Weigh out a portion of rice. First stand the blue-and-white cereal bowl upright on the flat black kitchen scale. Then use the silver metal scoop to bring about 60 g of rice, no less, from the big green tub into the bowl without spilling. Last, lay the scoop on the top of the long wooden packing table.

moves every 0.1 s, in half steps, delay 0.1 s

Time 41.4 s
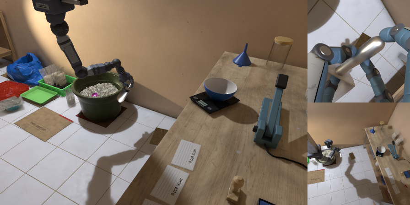C535 R458750664539590520580477445013t500484646i550500646m500514646r450500646e374701622

R514466521528548502500
R512468529529542500500
R508470539529534498500
R497476559526518495500
R487482581520502492500
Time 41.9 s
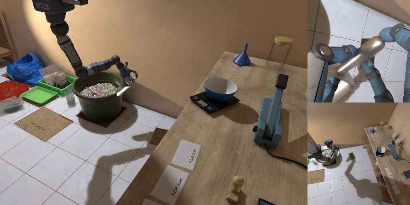C535 R461741672548584527553496416013t500484646i550499646m500514646r450500646e373701624

R474488603515486489500
R462492617514476485500
R452494618514472485500
R444498615514472485500
R440504606514472485500
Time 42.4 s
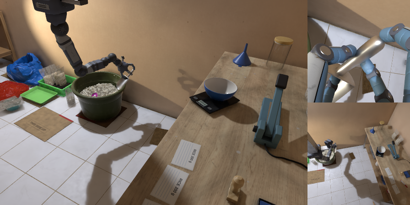C535 R452738701551573546566500425013t500484646i550499646m500514646r450500646e370701629

R436514595513474486500
R433534573515478489500
R431552553515480489500
R429568536512480490500
R429576527512482490500
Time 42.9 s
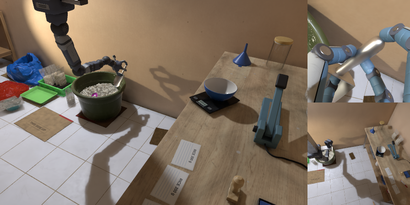C535 R437744722549561563579500439013t500484646i550499646m500514646r450500646e366701629

R431580526514484493500i464502489m501468476
R434578522512484492500
R446570515510486494500
R458562505505490497500
R470554496
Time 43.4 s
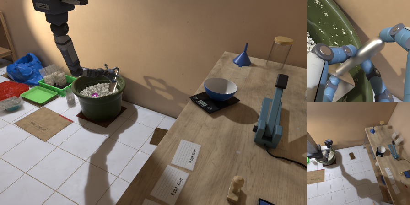C535 R418766729542549576587500451013t500484646i550500646m500514646r450500646e363701631

R482550488498498502500
R487546483496498501500
R490546479495498503500
R490546479495500503500
R490546479493502505500
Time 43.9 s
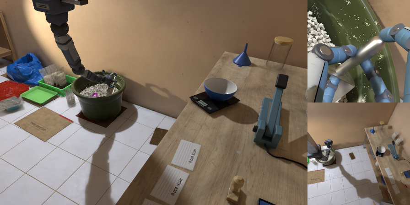C535 R414778726540551576588500453013t500484646i550500646m500514646r450500646e366700636

R488546479489500506500
R487548475482500508500
R486548470475500513500
R484548470470500516500
R484546468468500516500
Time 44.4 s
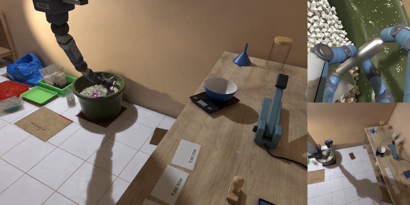C535 R412789722537562569588500453013t500485646i550500646m501514646r451499646e369697641

R482544468466500517500
R482532469465498519500
R484518470465498519500
R488500473466500517500
R491482484468500516500
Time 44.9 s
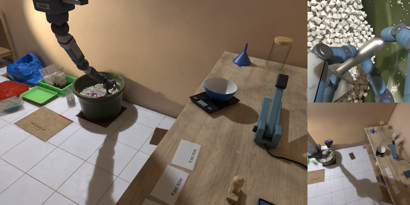C535 R410795718527582550588500453013t500485646i551500646m501514646r451499646e370696644

R497466495470500514500
R503452505475500513500
R503444513479498512500
R502440521486498509500
R498438528493496505500
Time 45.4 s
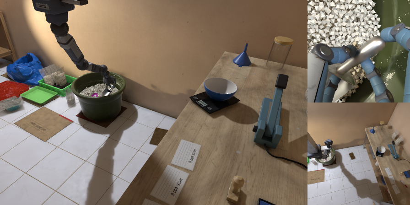C535 R409784718517593531588500453013t500485646i551500646m501514646r451500646e371695646

R491440533500494500500
R486444536505494497500
R486444538509494496500
R485442540511494496500
R485442540511494496500
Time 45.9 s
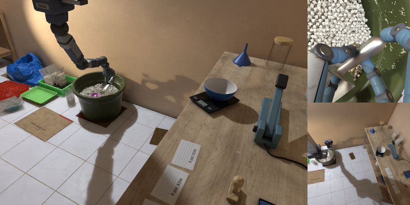C535 R406769727516592536591500458013t500485646i551500646m501514646r451500646e368696646

R485444542509492496500t500521487i462500489m500468477
R485444542509492496500
R485446540509494496500
R487454532509494496500
R491466523507496497500
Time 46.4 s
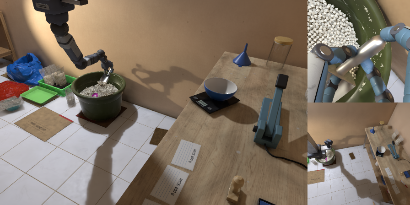C535 R402755737518588544593500463013t500485646i551499646m501514646r451500646e367695647

R495480513504498499500
R496490507
Ri462502489m499468477
hold
hold
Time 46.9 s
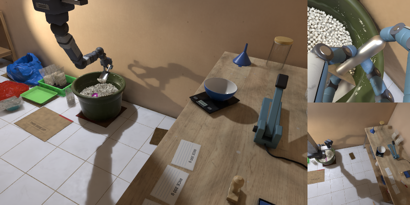C535 R401750741518586548594500465013t500485646i551500646m501514646r451500646e366695648

hold
hold
hold
R500498500
R500494500
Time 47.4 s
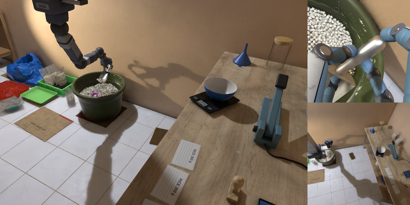C535 R401750741518586548594500465013t500485646i550500646m501514646r451500646e366695648

R502488500e502488502
R502482500e502480502
R500474502e502472502
R500470500e500468502
R500464500e502462502
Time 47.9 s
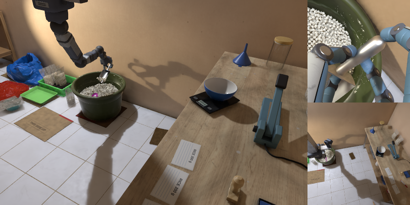C535 R401746741518586548594500465013t500485646i550500646m501514646r451500646e366692648

R500458500e502458500
R500452500e500456502
R500446500e500456502
R500446500t501521487r535500488e502456502
R500450500t501521487e502456502
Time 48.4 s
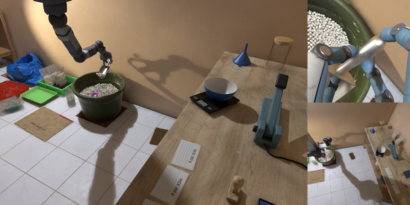C535 R401733741518586548594500465013t500485646i550500646m501514646r451500646e366678648

R500458500t501521487e502456502
R500460500t501521487e502456502
R500456500t501521488r535500489e502456502
R500452500t501521488e502456502
R500458500t501521487e500456502
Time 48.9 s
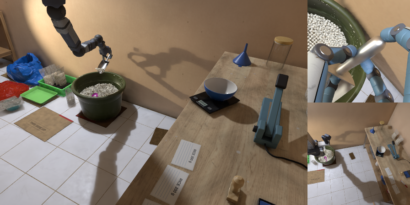C535 R401721741518586548594500465013t500485646i550500646m501514646r451499646e366667648

R500458500t501521487e502456502
R500456500t501521487i463500489e502456502
R500456500t501521488r535501489e502456502
R500456500t501521488e500456502
R500458500t502521488e500456502
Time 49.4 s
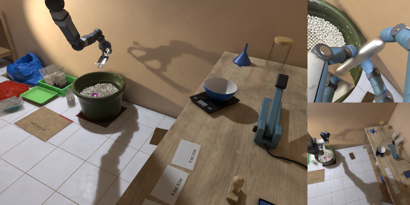C535 R401709741518586548594500465013t500485646i550500646m501514646r451499646e366655648

R500454500t502521487m500469477e502456502
R500456500t502521487e502456502
R500454500t502521488e502456502
R500456500t502521488e502456502
R500454500t502521488e502456502
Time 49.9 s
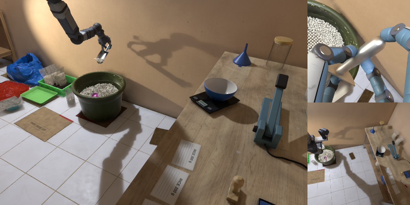C535 R401698741518586548594500465013t500485646i550500646m501514646r451500646e366645648

R500458500t502521488e502456502
R500456500t502521487e500456502
R500458500t502521487e500456502
R500456500t502521488e502456502
R500456500t502521488e502456502
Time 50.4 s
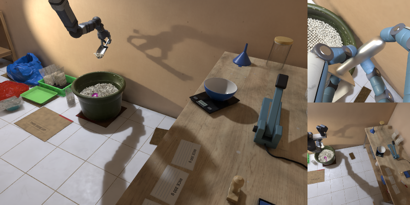C535 R401686741518586548594500465013t500485646i550500646m501514646r451500646e366631648

R500454500t502521488r535501489e502456502
R500454500t502521487e502456502
R500456500t502521487e500456502
R500456500t502521488e502456502
R500458500t502521488e502456502
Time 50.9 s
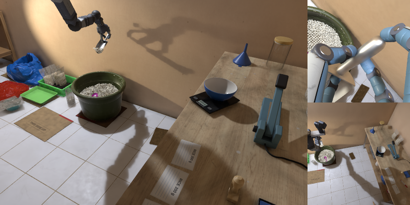C535 R401675741518586548594500465013t500485646i550500646m501514646r451500646e366622648

R500456500t502521488e502456502
R500454500t502521487e500456502
R500456500t502521487e500456502
R500458500t502521488e502456502
R500458500t502521488e502456502
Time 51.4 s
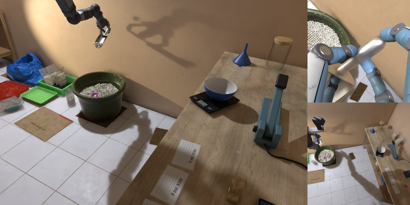C535 R401662741518586548594500465013t500485646i550500646m501514646r451500646e366608648

R500458500t502521488e502456502
R500460500t502521487i462501489e500456502
R500466500t502521488m499469478e500456502
R500474500t502521488e502466502
R500480500t502521488e502480502
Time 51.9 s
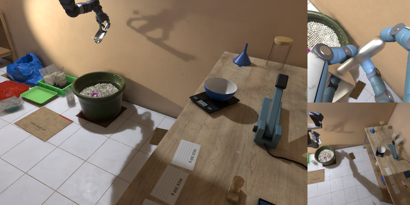C535 R401652741518586548594500465013t500485646i550500646m501514646r451500646e366597648

R500486500t502521488e502490502
Rt502521488
Rt502521488
Rt502521488r534500489
Rt502521488
